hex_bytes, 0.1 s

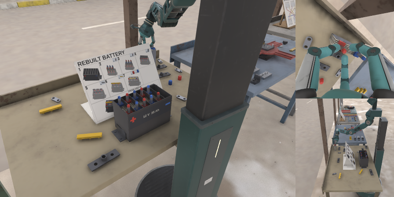R -12 498 1332, -6 94 35, 71 -20 67, 27, tips 0 -22 152, 19 11 152, -19 11 152. Base. Camera 664, 0 57 82, 100 -1 0

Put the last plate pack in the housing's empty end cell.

7FA7FC818800800800D1F800800800800800800800800800800800800
